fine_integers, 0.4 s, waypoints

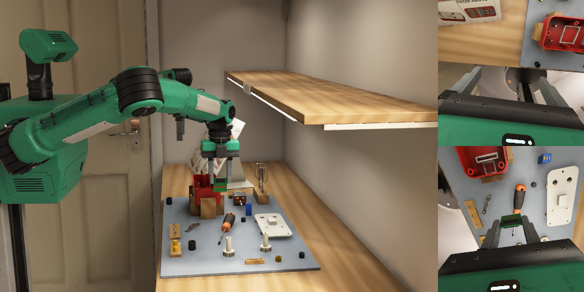R 604 -72 166, 0 1 -100, 100 9 0, 41. L 462 279 239, -1 0 -100, 0 -100 0, 110. Base. Camera 595 -1499 577, 0 98 -21, 100 -1 -1
60415,-7187,16605,-21146,-23148,-26,4086,46210,27918,23928,-31395,-1,111,11000,0,0,0

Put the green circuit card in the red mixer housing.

56146,4957,15972,-21113,-23132,-75,3113,46208,27962,23892,-31390,-1,110,11000,0,2,1
